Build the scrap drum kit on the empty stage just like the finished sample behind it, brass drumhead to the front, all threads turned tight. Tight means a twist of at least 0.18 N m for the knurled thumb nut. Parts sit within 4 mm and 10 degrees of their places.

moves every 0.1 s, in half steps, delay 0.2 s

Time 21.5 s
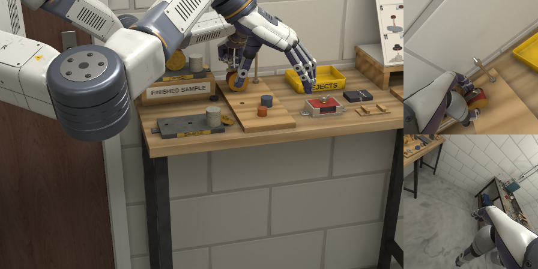C527 R529600500500600500600500492096t515488623i521606624m504606625r487607622l472604602e464575432 L522667681500600499522499403049t515485624i524421625m506421625r490460566l479461560e452619619

Lt500496500i500505500m500505500
Lt500496500i500505500m500505500
Li500505500m500505500
Lt500496500i500505500m500505500
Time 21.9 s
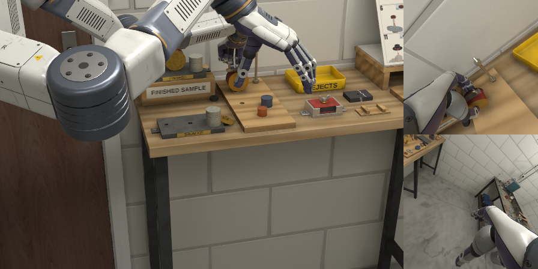C527 R529600500500600500600500492096t515488623i521606624m504606625r487607622l472604602e464575432 L522667681500600499522499403038t515480624i524427625m506427625r490460566l479461560e452619619

Lt500501500i500501500m500505500
Lt501488497i499506498m500505498r500500499l500500499
Lt502474492i498512496m499511495r500500497l501500497
Lt504463486i498517494m499516492
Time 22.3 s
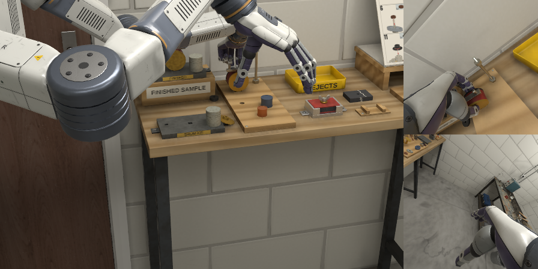C527 R529600500500600500600500492096t515488623i521606624m504606625r487607622l472604602e464575432 L522667681500600499522499403032t515478624i524431626m507432626r490460566l479461560e452619619

Lt503465487r500500497l501499497
Li498518495m499516494r500500497l501499497
Lt503465487
Lr500500497l500500498
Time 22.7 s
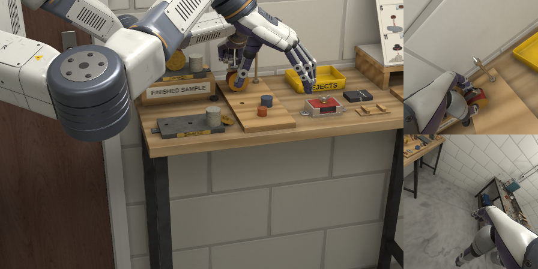C527 R529600500500600500600500492096t515488623i521606624m504606625r487607622l472604602e464575432 L522667681500600499522499403028t515475624i523432625m506433625r490460563l479461557e452619619

Lr500500497l500500498
L500494500
L500482500m500517493r500499498l500499498
L494466492
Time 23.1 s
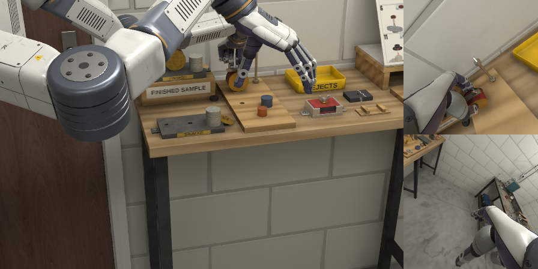C527 R529600500500600500600500492096t515488623i521606624m504606625r487607622l472604602e464575432 L522667681500600499522499403028t515475624i523432625m506432625r490460559l479460553e452619619

L483448475
L468450449r499499499l500499499
L452468424e450556476
L442488409
